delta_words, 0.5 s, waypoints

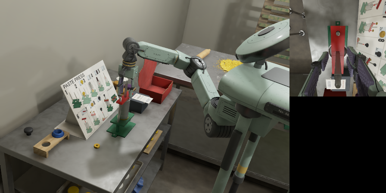R -11 650 1262, 0 100 0, -93 0 37, 44. Base. Camera 1654, 6 46 88, 99 -13 0

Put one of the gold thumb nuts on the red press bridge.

R left 9 up 142 away 25 tipaway 7 cw 6 tipleft 12 B500500500
